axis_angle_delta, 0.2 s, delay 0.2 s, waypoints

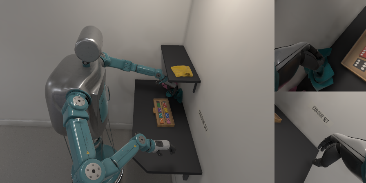R 514 -260 122, 33 6 -94, 93 16 34, 42, tips 15 18 124, 21 75 125, 4 75 125. L 652 362 51, 20 -5 -98, -95 23 -21, 0, tips 14 -47 121, 22 -52 124, 4 -51 123. Base. Camera 345 -793 961, 0 79 -61, 100 2 3

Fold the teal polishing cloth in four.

right position: -0.1 -0.1 -0.1; rotation: -0.11 0.29 -0.95 0.4; thumb: 0.0 0.0 0.0; index: 0.0 0.0 0.0; middle: 0.0 0.0 0.0
left position: -2.0 1.0 5.0; rotation: -0.26 -0.96 0.01 4.3; thumb: 0.6 -3.0 -1.8; index: -0.3 2.3 -1.3; middle: 0.1 0.9 -0.5
base: 0.0 0.0 0.0
